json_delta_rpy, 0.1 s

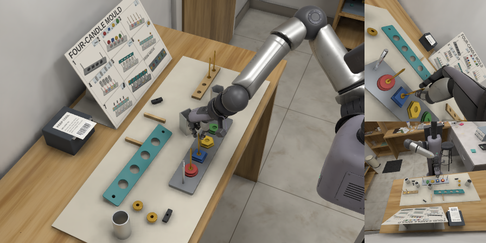R 485 -9 120, 0 0 -100, 100 -1 0, 2, tips 12 27 105, 13 47 106, 6 37 60, -8 34 54. Base. Camera 162 777 1063, 30 -63 -72, -90 -43 0

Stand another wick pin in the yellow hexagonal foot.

{"arm": {"grip": 0.11, "thumb": {"thumb_x": 1.0, "thumb_y": 1.1, "thumb_z": 0.0}, "middle": {"middle_x": 0.0, "middle_y": 0.0, "middle_z": 1.0}}}
